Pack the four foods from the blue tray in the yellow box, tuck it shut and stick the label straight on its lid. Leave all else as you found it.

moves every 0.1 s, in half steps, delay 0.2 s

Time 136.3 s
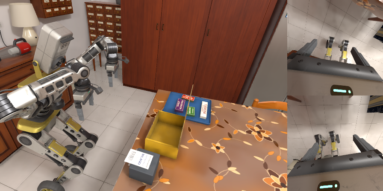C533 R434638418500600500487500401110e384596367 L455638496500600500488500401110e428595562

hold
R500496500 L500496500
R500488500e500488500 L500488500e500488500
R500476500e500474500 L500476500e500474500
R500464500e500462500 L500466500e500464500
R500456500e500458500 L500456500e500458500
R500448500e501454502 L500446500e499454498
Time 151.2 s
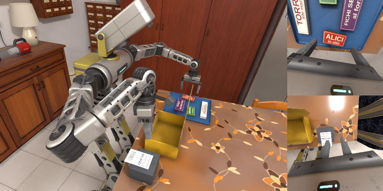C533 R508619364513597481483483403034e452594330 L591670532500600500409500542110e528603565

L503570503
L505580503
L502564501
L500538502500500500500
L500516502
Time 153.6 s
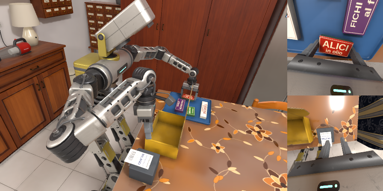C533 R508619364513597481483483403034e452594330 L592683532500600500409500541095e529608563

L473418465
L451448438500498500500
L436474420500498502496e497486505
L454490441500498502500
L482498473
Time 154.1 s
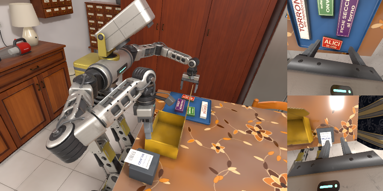C533 R508619364513597481483483403034e452594330 L583664521501600500409500541090e527602566

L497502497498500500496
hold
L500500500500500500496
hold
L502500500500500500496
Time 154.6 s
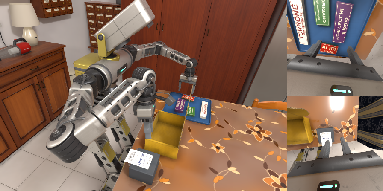C533 R508619364513597481483483403034e452595330 L580664518500600500408500540079e527602566

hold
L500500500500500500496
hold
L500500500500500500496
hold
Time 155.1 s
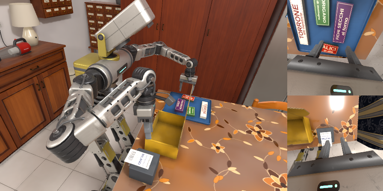C533 R508619364513597481483483403034e452595330 L580664517500600500408500540071e527602566

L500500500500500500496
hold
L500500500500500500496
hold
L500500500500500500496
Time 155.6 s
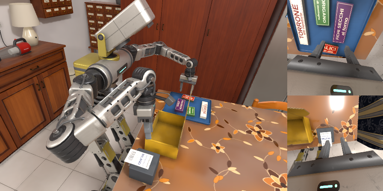C533 R508619364513597481483483403034e452595330 L580664517500600500408500540059e527602566

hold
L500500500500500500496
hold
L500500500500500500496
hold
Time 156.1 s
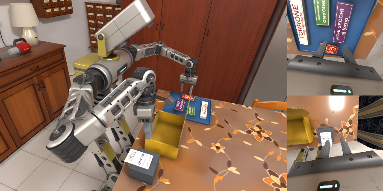C533 R508619364513597481483483403034e452595330 L580664517500600500408500540051e527602566

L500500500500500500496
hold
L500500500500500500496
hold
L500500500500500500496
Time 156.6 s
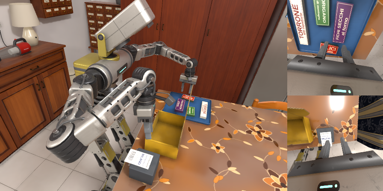C533 R508619364513597481483483403034e452595330 L580664517500600500408500540039e527602566

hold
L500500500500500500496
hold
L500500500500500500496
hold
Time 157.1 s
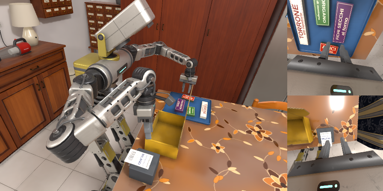C533 R508619364513597481483483403034e452595330 L580664517500600500408500540031e527602566

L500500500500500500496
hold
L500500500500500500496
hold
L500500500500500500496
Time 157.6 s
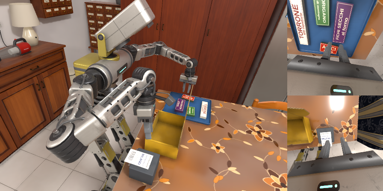C533 R508619364513597481483483403034e452595330 L580664517500600500408500540019e527602566

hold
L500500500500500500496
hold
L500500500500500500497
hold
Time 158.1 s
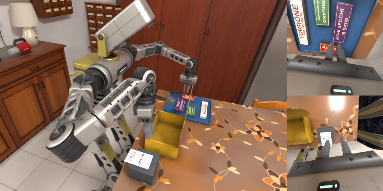C533 R508619364513597481483483403034e452595330 L580664517500600500408500540011e527602566

L500500500500500500540
L507504511500500500540
L520510524500500500540
L532518540500502500540
L543522552500502500540
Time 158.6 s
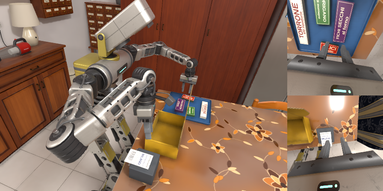C533 R508619364513597481483483403034e452595330 L582665520500600500408500540046e527602566

L543522552500500500535
L535520543
L523512528500502500500
L509504512
hold
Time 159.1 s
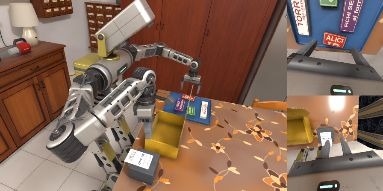C533 R508619364513597481483483403034e452595330 L592670532500600500409500541110e528604564

hold
L500504500
L500522500
L500546500
L500568502
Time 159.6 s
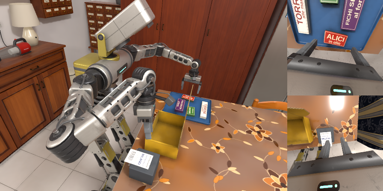C533 R508619364513597481483483403034e452595330 L592672532500600500409500541110e529604564

L502580501
L500564500
L500540500
L500516500
L500504500
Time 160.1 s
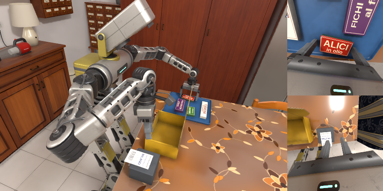C533 R508619364513597481483483403034e452595330 L592689532500600500409500541110e530610561

hold
L500500502500500500492
hold
L500500500500500500492
hold
L500500498500500500492
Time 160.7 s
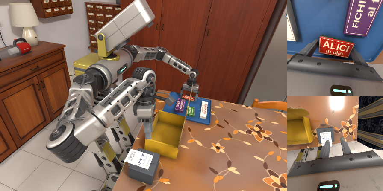C533 R508619364513597481483483403034e452595330 L592689532500600500409500541095e530610561

hold
hold
hold
L500472500
L500442500
L500412500e491464516
